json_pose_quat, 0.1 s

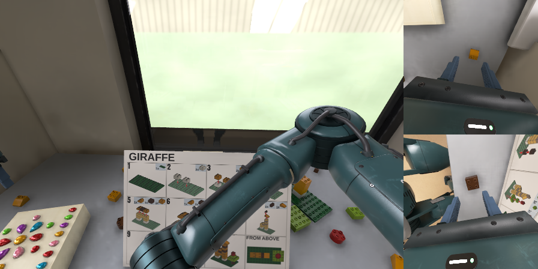R 202 55 813, 1 0 -100, 97 22 1, 51. L 450 650 862, 0 0 -100, 5 100 0, 52. Base. Camera 119 4 1255, 85 4 -52, 4 -100 0
{"right": {"position": [0.202, 0.055, 0.813], "rotation": [0.003, 0.623, 0.782, 0.005], "gripper": 0.051}, "left": {"position": [0.450, 0.650, 0.862], "rotation": [0.000, 0.024, 1.000, 0.000], "gripper": 0.052}, "base": [0.000, 0.000, 0.000]}

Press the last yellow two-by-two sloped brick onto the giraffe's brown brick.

{"right": {"position": [0.203, 0.054, 0.813], "rotation": [0.002, 0.623, 0.782, 0.006]}, "left": {"position": [0.450, 0.650, 0.863]}, "base": [0.001, 0.013, 0.000]}
